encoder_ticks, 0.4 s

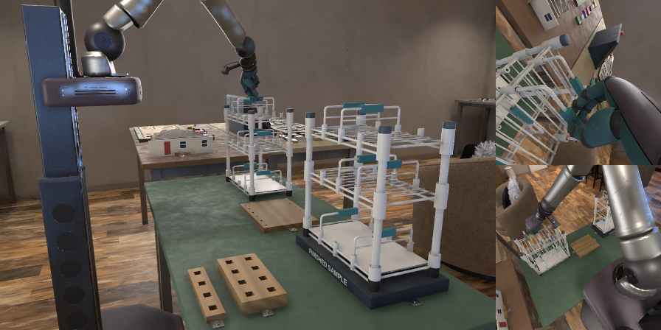R joints 6 47 24 92 -126 -23 37, 621 213 391, 48 3 -87, -6 100 0, 9, tips 15 35 124, 24 58 126, 6 59 125, -10 42 57, -21 41 52. Torso joints 887. Base. Camera 83 -1282 481, 31 92 -23, 95 -32 -1
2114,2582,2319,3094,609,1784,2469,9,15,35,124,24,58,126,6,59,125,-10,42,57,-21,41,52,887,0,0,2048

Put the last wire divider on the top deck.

2122,2605,2331,3093,621,1800,2442,0,15,38,123,23,56,126,6,58,125,-10,43,56,-20,41,52,887,0,0,2048
